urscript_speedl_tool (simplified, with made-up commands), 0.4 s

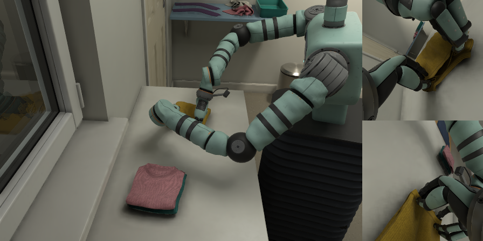R 70 718 975, -16 97 17, -32 12 -94, 0, tips 13 35 101, 18 46 103, 4 50 103. L -25 718 1008, -6 94 34, -32 31 -90, 11, tips 13 -26 104, 18 -50 106, 4 -51 106. Base. Camera 1542, 1 58 82, 100 -1 0

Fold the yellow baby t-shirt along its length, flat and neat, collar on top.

right: speedl(in_tool([0.000, -0.003, -0.001, 0.03, -0.02, 0.00]), a=5)
right: rq_move(255)
right: set_thumb([0.001, 0.006, -0.002])
right: set_index([-0.001, -0.007, 0.000])
right: set_middle([0.000, -0.007, 0.000])
left: speedl(in_tool([0.000, -0.001, -0.001, 0.05, 0.00, -0.01]), a=5)
left: rq_move(255)
left: set_thumb([0.000, -0.011, 0.000])
left: set_index([0.000, 0.018, 0.000])
left: set_middle([0.000, 0.016, 0.001])
set_base([0.000, 0.000, 0.000])
